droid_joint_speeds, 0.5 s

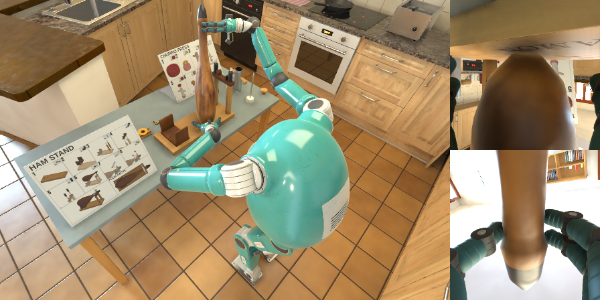R joints 87 43 2 74 94 -63 -108, 683 -147 1303, 51 86 4, -84 50 23, 35, tips 0 -27 145, 12 24 147, -12 26 147. L joints 69 36 -65 107 1 -54 -24, 572 -61 843, 77 -48 -43, 54 84 2, 126, tips 0 75 146, 12 -74 147, -12 -74 147. Torso joints 426. Base. Camera -221 615 1788, 46 -48 -75, -69 -72 5

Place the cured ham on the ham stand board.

[0.00, 0.00, 0.00, 0.00, 0.00, 0.00, 0.00, 0.84, 0.000, 0.000, 0.000, 0.000, 0.000, 0.000, 0.000, 0.000, 0.000, -0.01, 0.01, 0.00, 0.02, -0.01, -0.01, 0.00, 0.00, 0.000, 0.000, 0.000, 0.000, 0.000, 0.000, 0.000, 0.000, 0.000, 0.000, 0.000, 0.000, 0.000]
